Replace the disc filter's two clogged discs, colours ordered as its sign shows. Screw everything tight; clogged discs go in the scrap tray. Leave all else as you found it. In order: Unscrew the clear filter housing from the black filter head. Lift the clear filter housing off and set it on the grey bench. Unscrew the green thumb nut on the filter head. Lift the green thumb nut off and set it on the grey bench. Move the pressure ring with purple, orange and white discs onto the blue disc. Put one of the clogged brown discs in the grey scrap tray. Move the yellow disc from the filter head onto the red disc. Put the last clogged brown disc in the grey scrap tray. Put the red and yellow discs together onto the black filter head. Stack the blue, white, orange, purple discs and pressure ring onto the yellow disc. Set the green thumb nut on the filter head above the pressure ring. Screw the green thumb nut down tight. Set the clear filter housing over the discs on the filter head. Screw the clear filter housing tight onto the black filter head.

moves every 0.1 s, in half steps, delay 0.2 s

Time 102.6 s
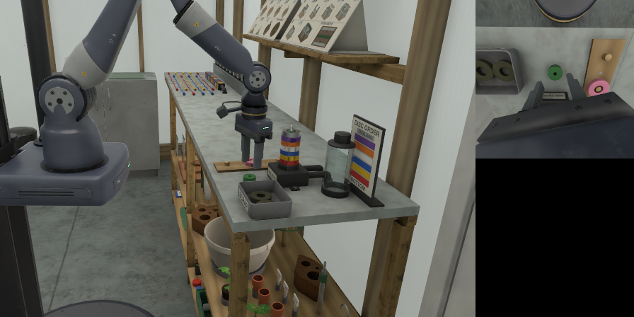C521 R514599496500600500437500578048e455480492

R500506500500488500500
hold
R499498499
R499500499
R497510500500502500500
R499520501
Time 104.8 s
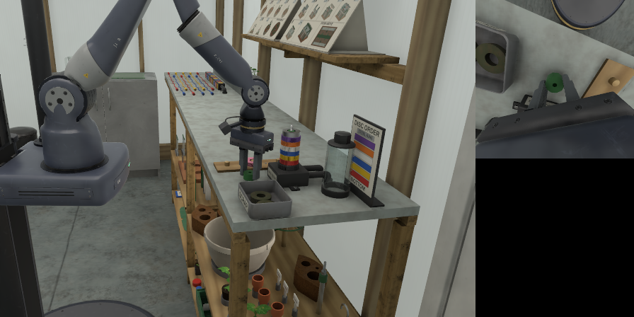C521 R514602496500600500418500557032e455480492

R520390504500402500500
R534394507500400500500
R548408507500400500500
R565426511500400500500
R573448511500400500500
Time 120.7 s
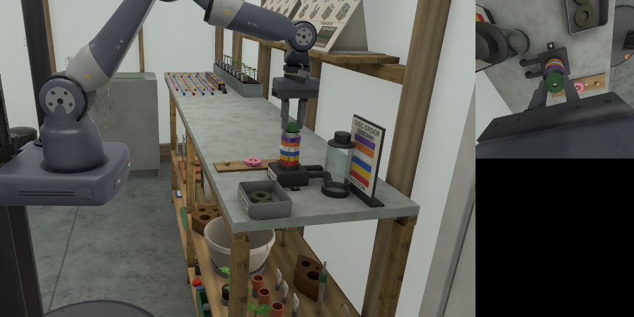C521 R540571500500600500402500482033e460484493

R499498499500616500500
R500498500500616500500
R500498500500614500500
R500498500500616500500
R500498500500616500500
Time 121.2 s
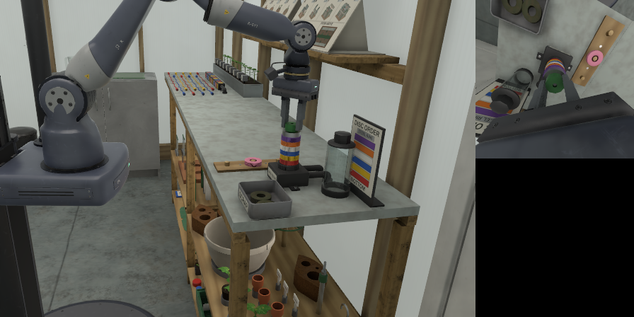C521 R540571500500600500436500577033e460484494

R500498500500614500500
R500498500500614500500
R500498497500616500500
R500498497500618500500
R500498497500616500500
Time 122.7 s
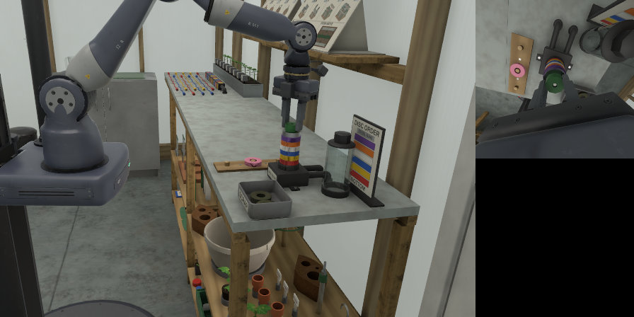C521 R540571501500600500558500419033e460484494

R497496497500526500500
hold
hold
R497496497500498500510
hold
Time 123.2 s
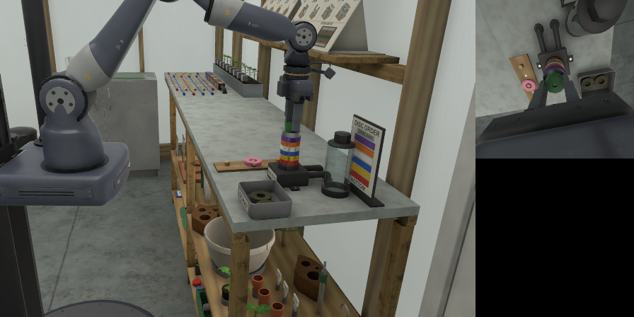C521 R540571500500600500531500405032e460484494

hold
hold
R497500500500492500516
R497500500500452500500
R497498500500410500500
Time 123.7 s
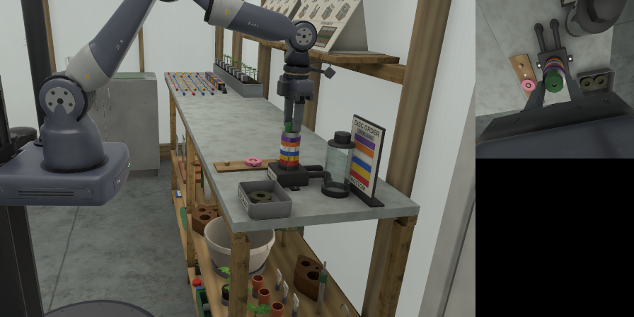C521 R540571500500600500533500406051e460484494

R499498499500390500500
R499498499500386500500
R499498499500384500500
R497498500501384499500
R497498500501386499500
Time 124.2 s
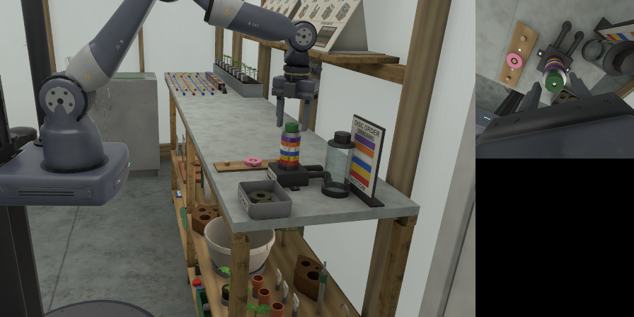C521 R540571500500600499596500473059e460484494

R499498499500384500500
R499498499500384500500
R499500499500386500500
R497498497500384500500
R497498500500384500500
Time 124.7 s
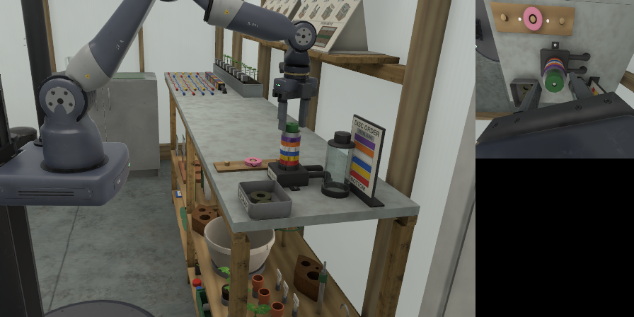C521 R540571500501600500570500572059e460484494

R497498500500384500500
R497498500499386499500
R499498499499384499500
R499498499500384500500
R499500499499386501500
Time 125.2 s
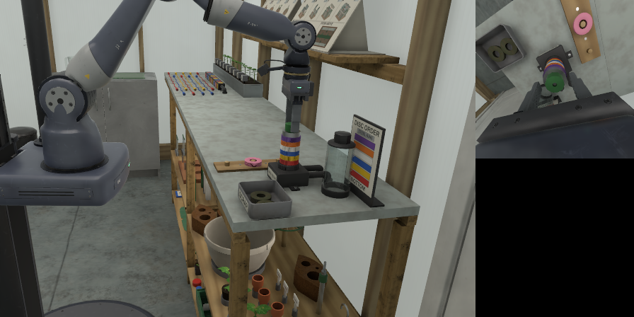C521 R540571500501600500470500595059e460484494

R499500499500386500500
R497498500500386500500
R497498497500384500500
R497498500500386500500
R499498499500394500460
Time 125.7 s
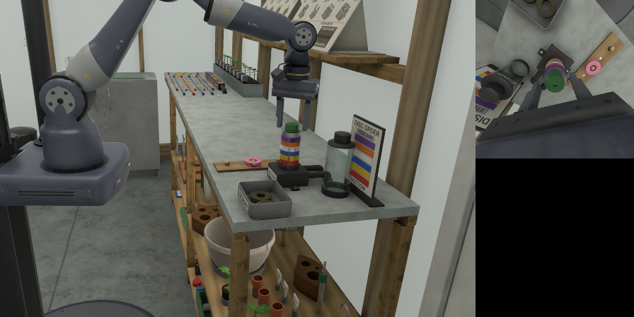C521 R540571500500600500402500520059e460484494

R497498500500434500460
R499498499500474500460
R499498499500496500460
R499498499499502499460
hold
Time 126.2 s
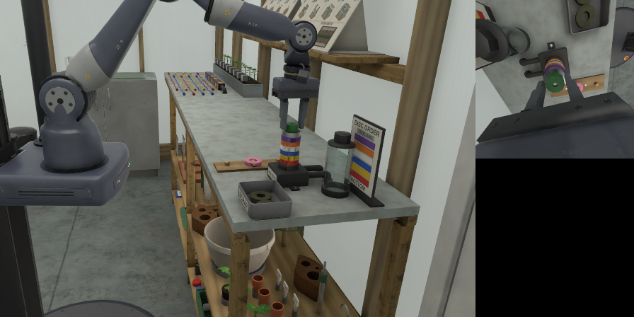C521 R540571500500600500405500468033e460484494

R499498499501508499500
R499498499501548499500
R499498499500592500500
R499498499500612500500
R499498499499614499500
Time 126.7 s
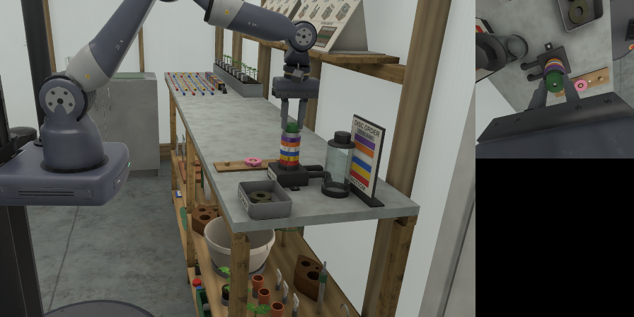C521 R540571500500600500400500503033e460484494

R499498499499616499500
R499498499499618499500
R499498499499614499500
R499498499499616499500
R499498499499616499500
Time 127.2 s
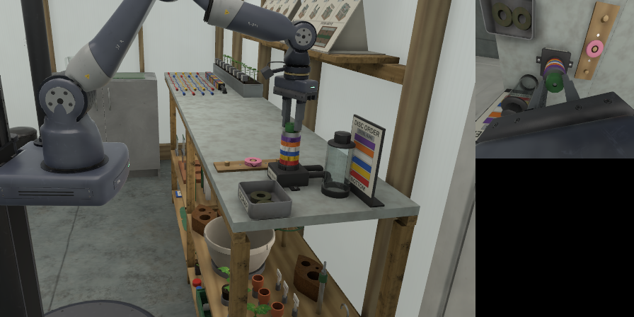C521 R540571500500600500455500589033e460484494

R499498499499618499500
R499498499500616500500
R499498499500616500500
R499498499500616500500
R500498497500616500500
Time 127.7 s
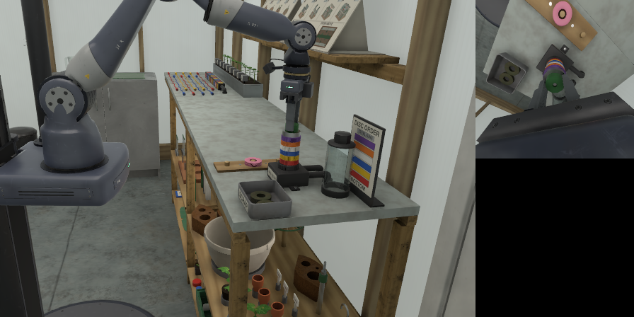C521 R540571501500600500557500582033e460484494

R500498497500618500500
R499498499500616500500
R499498499500616500500
R499498499500616500500
R499498499500616500500
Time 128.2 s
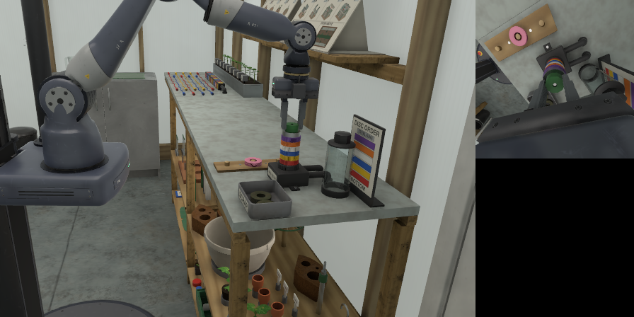C521 R540571501500600500599500489033e460484494

R499498499500608500500
R497498497500568500500
R497500497500526500500
hold
R499500499
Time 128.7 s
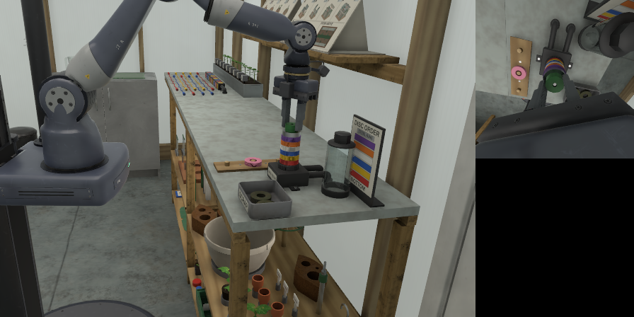C521 R540571500500600500568500426034e460484494

R499500499500506500515
hold
hold
hold
R497494500
R497480500
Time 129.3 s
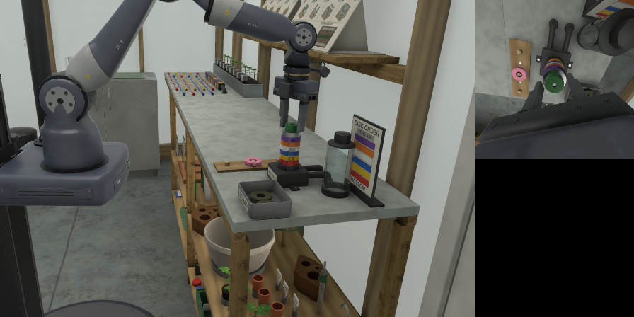C521 R540571500500600500566500425049e460484494

R499466499500496500506
R500458494500476500500
R500456489500452500500
R504462480500428500500
R507470472500410500500
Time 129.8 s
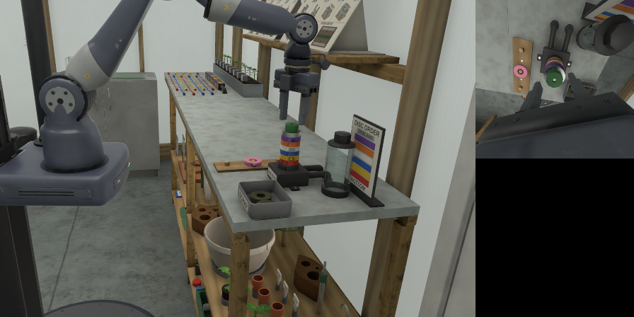C521 R540564500500600500574500433055e459483493

R509482459500400500500
R512492448500400500500
R517502436500400500500
R521510429500402500500
R520516427500400500500
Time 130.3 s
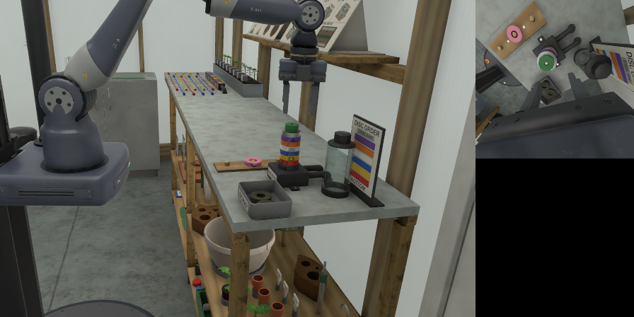C521 R543559489500600500599500513055e460484488

R518518431500400500500
R515518443500400500500
R512516454500402500500
R507512466499414499500
R504510480499436499500
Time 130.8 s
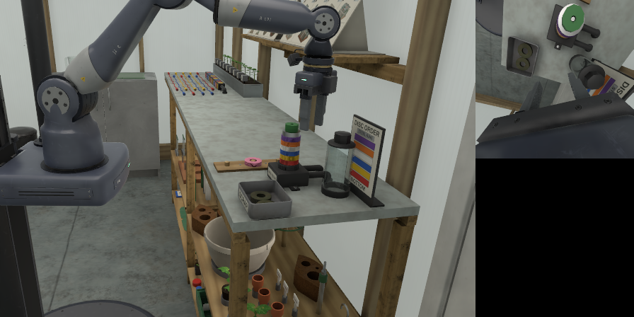C521 R548564472500600500550500587055e466490481

R500506492500464500500
R500500497500488500500
R497498500
hold
R499498501
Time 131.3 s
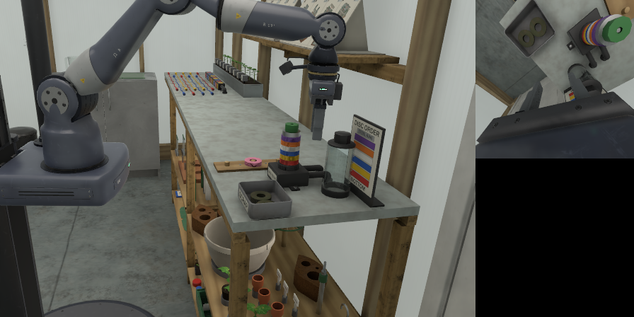C521 R549566468500600500512500599055e467491479

R505490506
R515484516
R530488535500498500500
R546496550
R552502556
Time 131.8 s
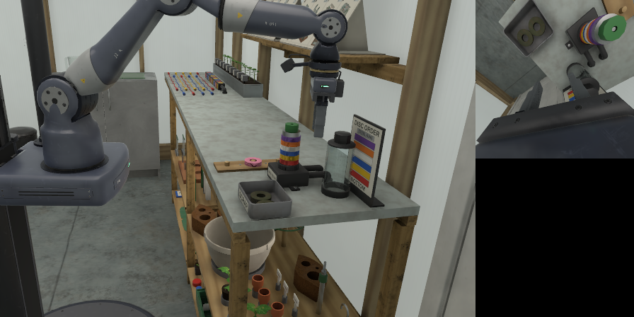C521 R552564471500600500513500599055e469494481

R550506554
R539508542500498500500
R525510526
R510506510
hold
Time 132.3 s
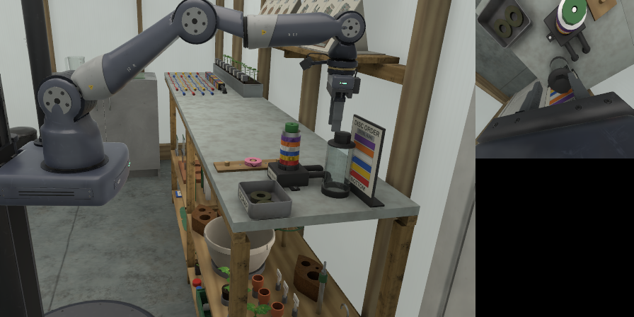C521 R564565484500600500511500599055e480509487

hold
R504506499
R511514498
R514520498501500499500
R513520496
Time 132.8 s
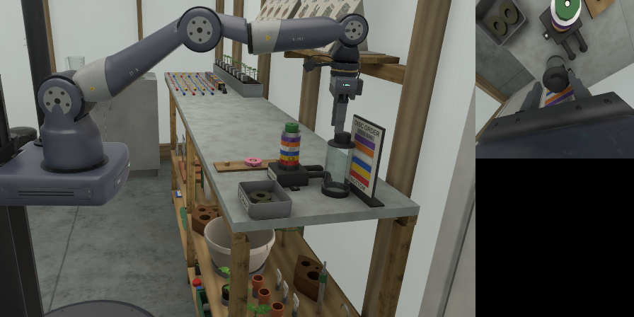C521 R566567485500600500511500599055e482513487

R510520496
R506518497
hold
hold
R497498500500500500460
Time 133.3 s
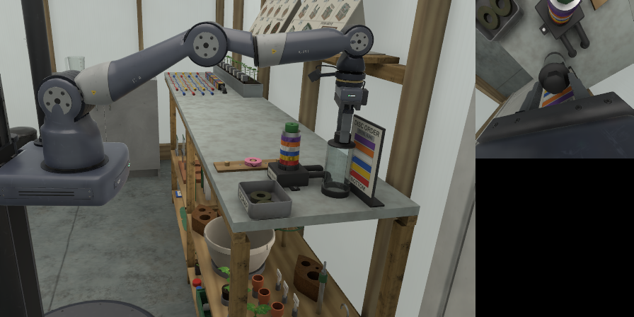C521 R569572484500600500511500599055e484518486

R497500500500500500460
R499500499500500500460
R499498499499500499460
R497498500500500500490
R497498500500500500490
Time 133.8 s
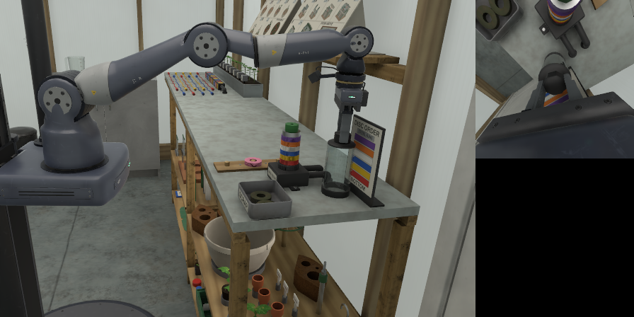C521 R569572484500600500511500599038e484518486

R499498499500500500490
hold
hold
hold
hold
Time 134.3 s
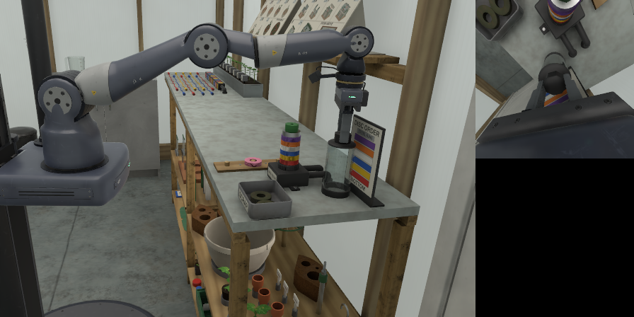C521 R569572484500600500511500599038e485519486

R489484497500474500500
R479468492500446500500
R464452485499424499500
R454444480500408500500
R450428481500400500500
R454416486500398500500
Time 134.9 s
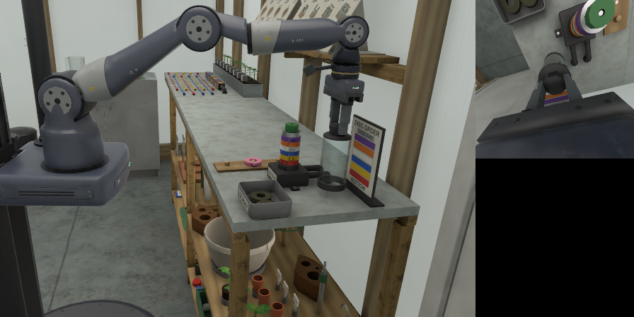C521 R563564481501600500459500591038e478505485

R461408493500400500500
R463406496499398501500
R465406500499398501500
R466410507500398500500
R467424517500398500500
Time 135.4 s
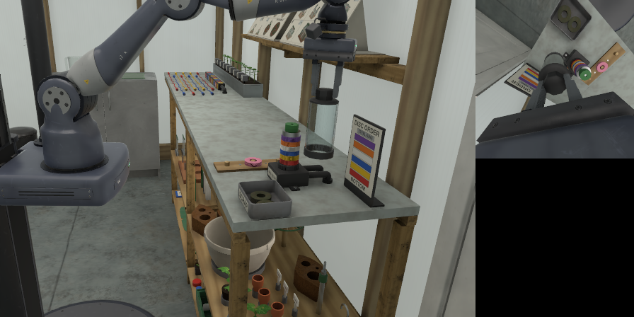C521 R552540480500600500402500520038e468492485

R465440527500398500500
R466462540500398500500
R470480550500398500500
R471498560500398500500
R472508564500402500500
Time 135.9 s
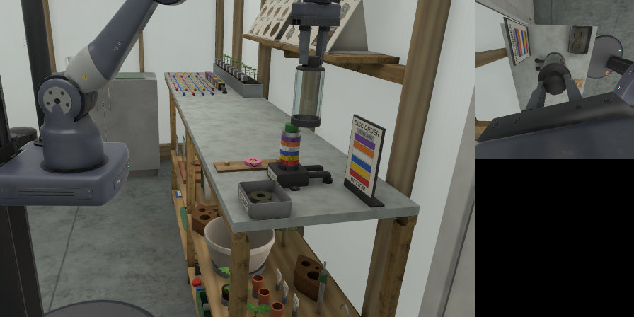C521 R544527489500600500427500432038e461485489

R478510553500416500500
R485508536500434500500
R492504515501464499500
R496500504501488499500
hold
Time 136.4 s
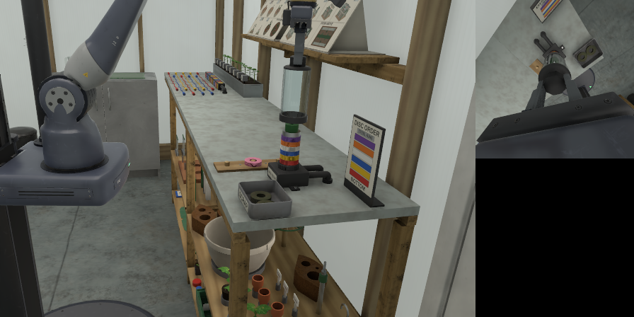C521 R540529501501600500486500401038e456480493

hold
R500514497500500500500
R500532497
R497554497
R497570497
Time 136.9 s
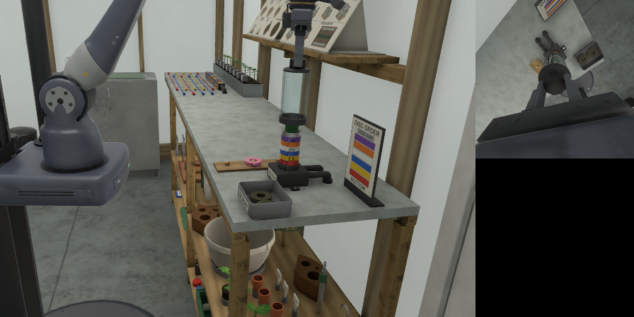C521 R540533501500600500486500401038e456480493

R497582497
R499584499
R497574500
R497556500
R496538498
